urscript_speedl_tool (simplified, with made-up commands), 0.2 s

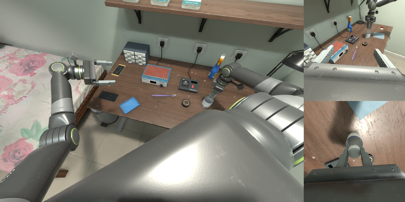R 397 629 444, 0 100 -1, -57 -1 -83, 32. L -205 429 437, 91 29 29, 26 12 -96, 110. Camera 776, 0 85 53, 100 0 0

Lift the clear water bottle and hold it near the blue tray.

right: speedl(in_tool([-0.025, -0.012, -0.036, 0.00, 0.00, 0.00]), a=5)
right: rq_move(189)
left: speedl(in_tool([-0.130, 0.041, -0.058, 0.28, 0.06, -0.07]), a=5)
left: rq_move(9)
